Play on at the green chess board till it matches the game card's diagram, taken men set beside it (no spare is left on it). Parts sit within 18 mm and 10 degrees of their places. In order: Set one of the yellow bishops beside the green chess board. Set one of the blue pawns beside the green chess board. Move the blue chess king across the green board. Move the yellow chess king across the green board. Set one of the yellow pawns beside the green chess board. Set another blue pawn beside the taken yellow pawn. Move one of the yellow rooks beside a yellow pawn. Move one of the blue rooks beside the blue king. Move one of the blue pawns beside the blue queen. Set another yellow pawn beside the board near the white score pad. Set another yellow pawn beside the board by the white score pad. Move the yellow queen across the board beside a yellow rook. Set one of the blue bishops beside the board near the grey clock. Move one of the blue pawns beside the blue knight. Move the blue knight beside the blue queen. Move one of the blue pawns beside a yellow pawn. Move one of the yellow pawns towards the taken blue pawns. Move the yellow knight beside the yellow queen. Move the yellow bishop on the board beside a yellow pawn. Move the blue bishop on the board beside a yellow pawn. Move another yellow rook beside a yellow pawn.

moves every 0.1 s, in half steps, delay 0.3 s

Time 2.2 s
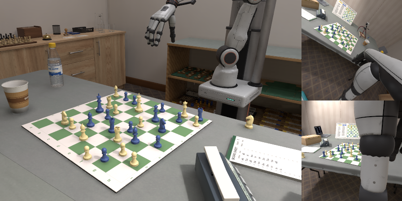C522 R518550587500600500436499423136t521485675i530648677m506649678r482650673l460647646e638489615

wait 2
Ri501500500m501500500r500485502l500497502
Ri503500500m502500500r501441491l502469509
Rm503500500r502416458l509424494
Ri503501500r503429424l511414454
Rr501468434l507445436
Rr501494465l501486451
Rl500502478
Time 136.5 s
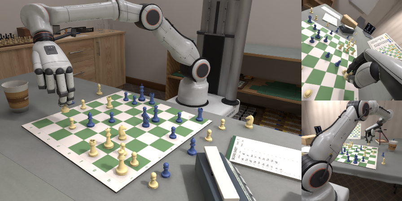C522 R427579440500600499557499418003t521554676i534578678m509577678r485560580l469559573e495516512

hold
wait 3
R503498500
hold
hold
hold
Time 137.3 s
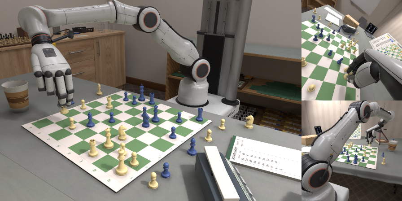C522 R426581441500600500559500419003t521554676i534579678m509577678r486562580l468559572e494517512

R501514501
R501532501
R501542501
R501538501
R501528501
R501514501t500505499m500498499
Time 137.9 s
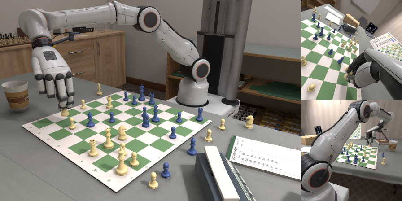C522 R426585441500600500559500419003t521554676i534579678m509577678r486562580l468559572e494517512

Rt500502500i500499500m500499500
Rt500499500i500501500m500501500
Ri500502500m500502500
Rt500498500i500503500m500503500
Rt500498500i500503500m500503500
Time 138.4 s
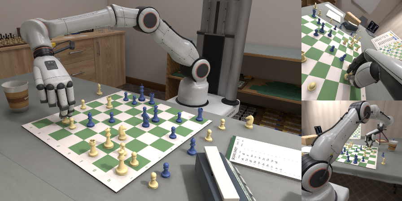C522 R426591441500600500559500419004t521553677i534578678m509577678r486562580l468559572e494518512

Rt500494500i500507500m500507500r500499502l500499502
Rt500493500i500507500m500508500r500500505
Rt500495500r500499506l501497507
Rr500495507l501499504
R503484500r500497508l502498507
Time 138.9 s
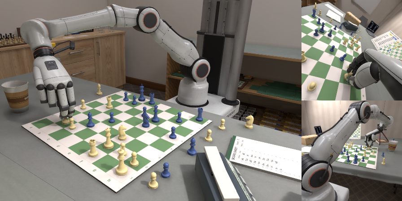C522 R426591441500600500559500419011t521550677i534583678m509582678r486561580l468559572e494518512

R506462500500502500500l501499506
R527450497500506500500r500500503
R557450489500512500500r500500503
R577464485500516500500l501500501
R584482483500518500500l501500501
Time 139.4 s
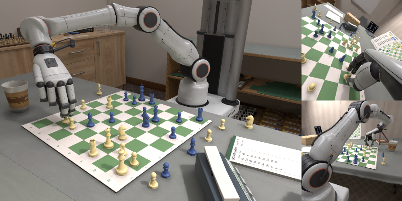C522 R426588441500600500558500419022t521545677i534588678m509588678r486557591l470556582e494517512

R573496489500516500500
R556498490500510500500
R533496495500506500500
R513498499
R503498503
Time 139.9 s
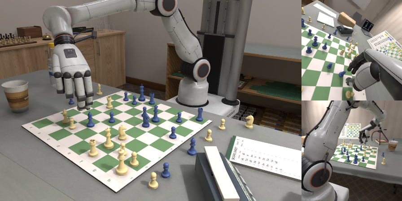C522 R445580437500600500546500411022t521545677i534588678m509588678r486557594l470556584e512501517

hold
hold
R501508501
R500522500
R500534500
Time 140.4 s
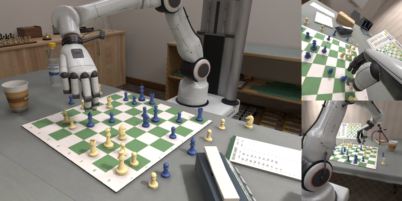C522 R449580437500600500543500410022t521545677i534588678m509588678r486557594l470556585e516499518

R501540501t500501500i500499500
R501534501t500505500i500494500m500496500
R501524501
R501512501499500501500t500505500i500494500m500495500
Rt500505500i500494500m500495500
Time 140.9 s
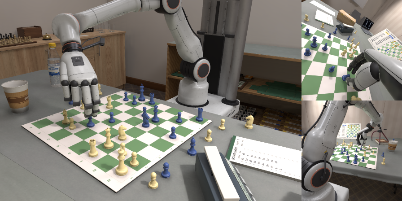C522 R449587436500600501543500410022t521545677i534588678m509588678r486557594l470556585e515500517

R500498503i500494500m500495500
Rt500504500i500493499m500495500
Rt501500500i500498499m500495500
Rm500495500
Rt501504499i499498500m500500499
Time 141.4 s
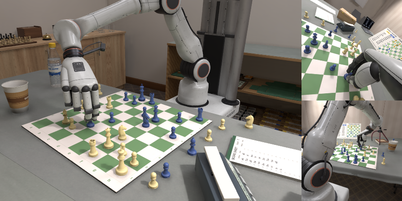C522 R449591437500600500543500410007t521552677i534579679m509581678r486557594l470556585e514500517

Rt500509498i499495499m500500499r500500497l500500498
Rt500508498r500500496l501500496
R501490501m500498499r500500496
R501474501r500500496l501501496
R499456517m500497499r500500496l500501496
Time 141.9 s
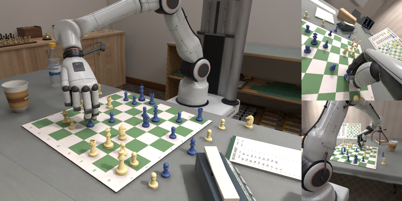C522 R449591437500600500543500410004t521553677i534577679m509578678r486557594l470556584e514500517

R495444537r500500496
R491446559r500501496l500501497
R490464576t501507498l500501497
R488480589m500497498r500501497
R486490593t501508498i498495498r499501497l500501498
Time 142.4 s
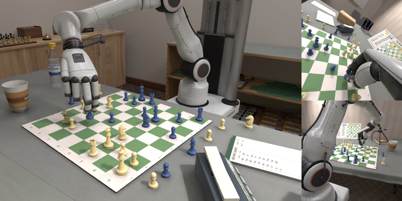C522 R448582441499600500543500410003t521553677i534576678m509578678r486557587l470557578e517498520

R486496593r499501497l500501498
R488500591l500501498
R488504589r500502498
R488506580
R491510565
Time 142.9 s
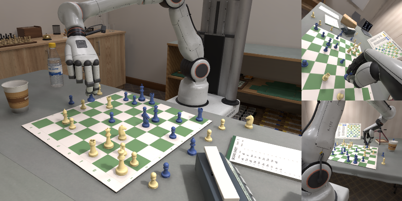C522 R445577464499600499543499410002t521554677i534576678m509578677r486559582l469558574e521494529

R495516545
R497514524
R501506510501500499500t502506498i499496499
Rm500497499l501500501
Rt501505498r500500501
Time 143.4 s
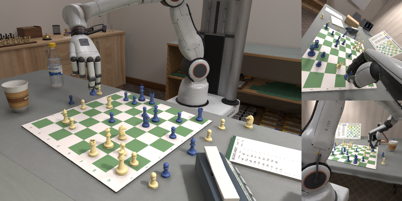C522 R442579483499600499543499410002t520554677i534576678m509578677r486560580l469559573e521493534

R500500500m500498499r500500502l501499502
R501510501
R503528503
R503540503
R503542503
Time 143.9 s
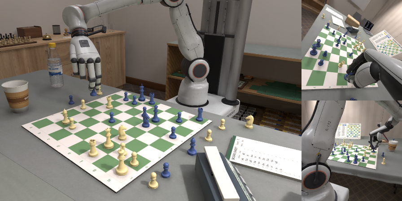C522 R442580484500600500543500410003t521553676i534577679m509578678r486560581l469559574e520493534

R503532500
R503520500t501507498
R500508500t501503499i500498499
R501502501t501500500i500501500m500501500
R501500501t500499500
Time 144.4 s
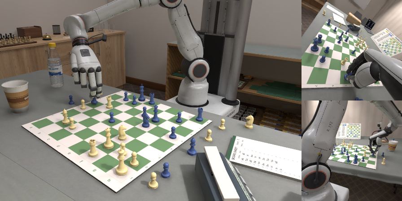C522 R442590484500600500543500410003t521553676i534576679m509578677r486560582l469558575e518494534

Rt500499500i500502500m500503500
Rt500498500i500503500m500503500
Rt500497500i500504500m500504500
Rt500492500i500512500m500508501r500499503l501498503
Rt501494500i500509500l500498505
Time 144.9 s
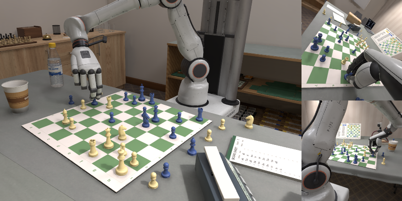C522 R442591484500600500543500410006t521551677i534577678m509579677r486560582l469558575e518494534

Rt501497500r500496506
R503494500i500501500r500497505
R504480499r500497505l501500502
R510464496t500497500i500502500m500503500r500500503l501500502
R529456487i500503500r500500503l501500502
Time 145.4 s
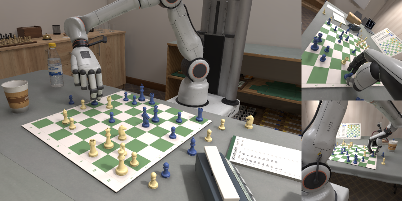C522 R442591484500600500543500410022t521545677i534588678m509588678r486558586l469556579e518494534

R548462479r500501502l500500503
R560478474r500501502
R558492475l500500502
R549498480
R533498486
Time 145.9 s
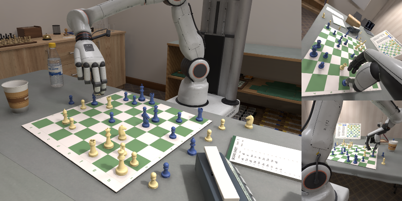C522 R448583481500600500543500410028t521542677i534591678m509591678r486556592l470556582e525491534

R516498494l501500501
R504500499
hold
hold
R501510501
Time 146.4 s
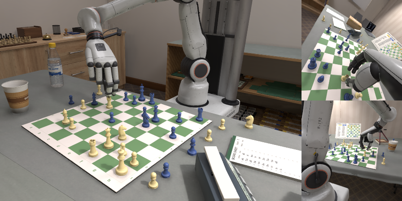C522 R459582476500600500543500410028t521542676i534591678m509591678r486557594l469556584e534489535

R501522501
R501530501
R501532501t500503500i500496500m500497500
R501526501t500505500i500494500m500494500
R500516500i500494500
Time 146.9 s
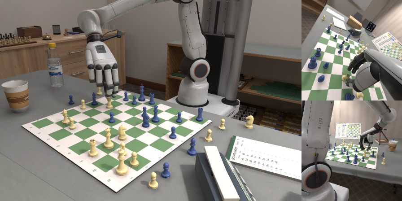C522 R459585476500600500543500410028t521542677i534591678m509591678r486557594l470556585e533489535

Rt500504500i500494500m500494500
Rt500504500i500494500m500494500
Rt500504500i500494500m500494500
Rt500504500i500493500m500494500
Rt500501499i500498499m500499499
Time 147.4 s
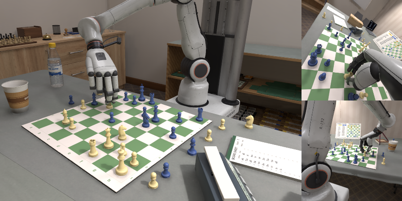C522 R459591476500600500543500410017t521547677i534585678m509585678r486557594l470556585e531490534

Rt500505498i499498498m499498498r500500499l500500499
R501500501t501509497i499497498m499497498r500500496l500500496
Ri499497499l501500496
R501496501t501507498r500500496l501501496
R500480500i499496499r500500496l501501496
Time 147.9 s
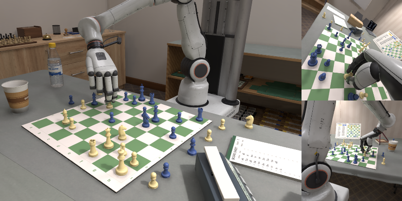C522 R459591476500600500543500410010t521548676i534579678m509580678r486557593l470556585e531490534

R499462493r500500496
R492450470r500501496l500501497
R483446445r499501496l500501497
R477458424
R474474411r499501496l500501497
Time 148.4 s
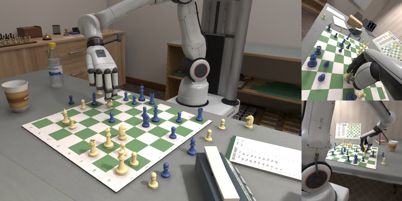C522 R458587476500600500543500410008t521550676i534579678m509580678r486557587l470557578e532489534

R471488405
R470494401
R472498399t500506499r500502499l500501498
R470500401
R470500401
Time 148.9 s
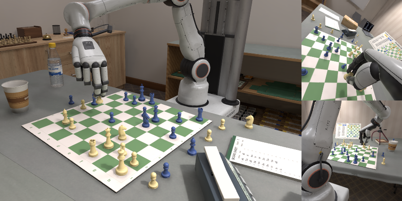C522 R452577455501600501543500410008t521550676i534579678m508580678r486558581l469559574e523493527

R471502402497500503500r500502499
R474504411
R476506419
R481512439
R487516461
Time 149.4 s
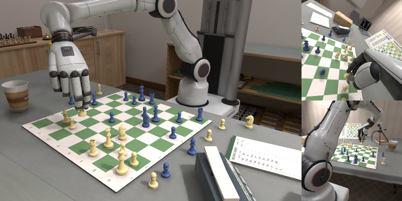C522 R444577427501600501544501410009t521550676i534579678m508580678r486560580l469560572e509505511

R494510484
R497502497
hold
hold
hold
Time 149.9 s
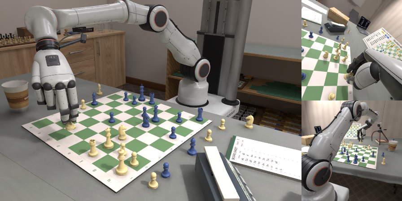C522 R439580412501600501544500410008t521550676i534579678m508580678r486561579l469560572e502516502

R501498501
R501508501
R500524503
R499538501
R500542503
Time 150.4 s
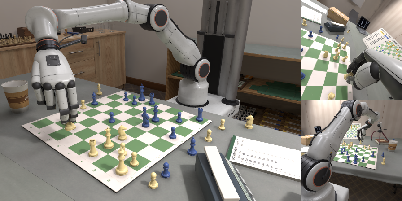C522 R439580412500600500544500410008t521550676i534579678m508580678r486561579l469560572e502515503

R501534501
R501520501
R501510501t500503499i499498499m500498499
R501502501t500501500i500499500m500499500
Rt500499500i500501500m500501500
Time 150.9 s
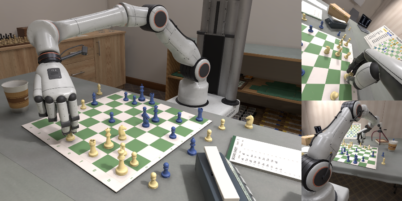C522 R439590412500600500544500410008t521550676i534579678m508580678r486561579l469560572e502516502

Rt500498500i500502500m500502500
Rt500498500i500503500m500503500
Rt500497500i500503500m500503500
R501496501t500492500i500510500m500509500r500497504l501498505
Rt500495500r500496505l500498504
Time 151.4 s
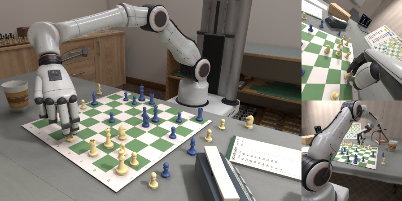C522 R439591412500600500544500410012t521548677i534581678m509581678r486561579l469560572e502516502

Rr500497509l501497508
Rt501500500r500499506l500499505
R501494501l501500505
R501474501r500500503l501500502
R500448503r500500503l501500502
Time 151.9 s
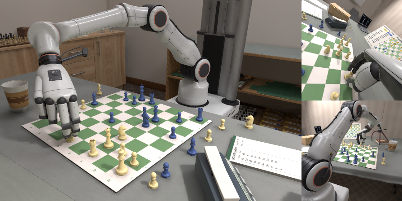C522 R439591412500600500544500410028t521542677i534591678m509591678r486557587l469556578e502516502

R501422504r500500503l500500502
R504406504r500500503l500500502
R508398512l500499502
R513400521t500497500i500503500m500503500
R521404532501498499500t500491500i500509500m500509500l501499501
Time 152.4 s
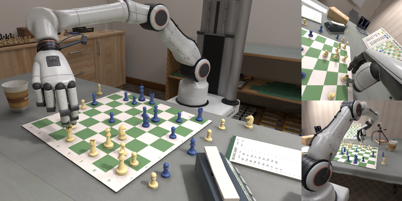C522 R439578413500600500544500410028t521542677i534591678m509591678r486557592l469557583e502515503

R529408544501496499500t500486500i500514500m500514500
R539428562500496500500t500483500i500516500m500517500
R550450576501494499500t500483500i500517500m500517500
R555472585501494499500t500482500i500517500m500517500
R556490587501494499500t500483500i500517500m500516500
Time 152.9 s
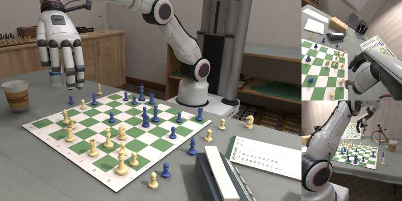C522 R444552421500600499545500411050t521531677i534602678m509602678r486557594l470555585e506509507

R555498585503494497500
R548500575503494497500
R537500556
R526500541503498497500
R513502521
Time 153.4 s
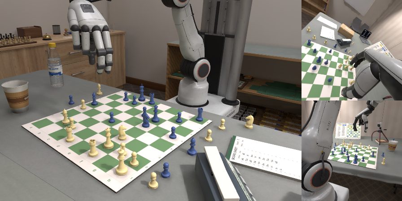C522 R459547443499600498550499413098t521507677i534627678m509626678r486557594l470555585e524493523

R504502507503498497500
R501500501
hold
hold
hold
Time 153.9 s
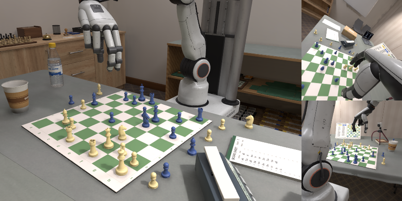C522 R463547450500600499551499414100t521506677i534627678m509626678r486557594l470555585e531490528

hold
hold
hold
hold
hold
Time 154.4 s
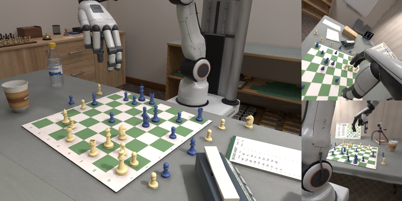C522 R463548450500600500551500414100t521506677i534627678m509626678r486557594l470555585e531490528

hold
hold
hold
hold
hold
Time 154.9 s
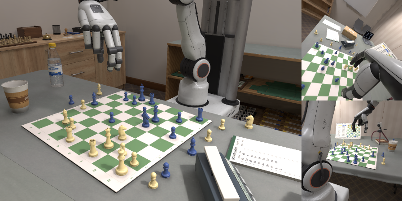C522 R463548450500600500551500414100t521506677i534627678m509626678r486557594l470555585e531490528

done
